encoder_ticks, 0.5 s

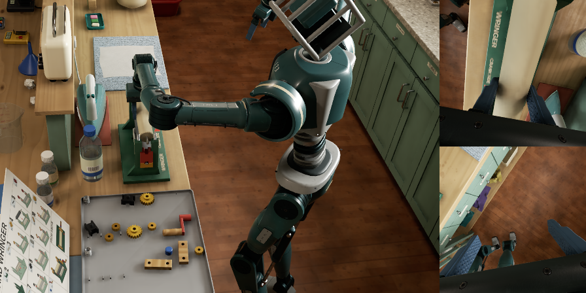R joints 132 75 -106 130 -77 93 -125, 357 -288 1193, 26 1 -96, 0 -100 -1, 110. L joints 95 42 -100 89 -87 84 -2, 512 219 1034, 0 0 -100, 76 66 0, 45. Torso joints 484. Base. Camera -415 1521 2286, 33 -68 -65, -86 -50 9
3555,2902,847,3532,1167,3110,625,110,3125,2527,915,3065,1062,2998,2023,45,484,0,0,2048

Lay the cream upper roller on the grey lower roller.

3555,2904,847,3533,1166,3110,624,110,3111,2525,911,3066,1051,2984,2026,33,484,0,0,2048
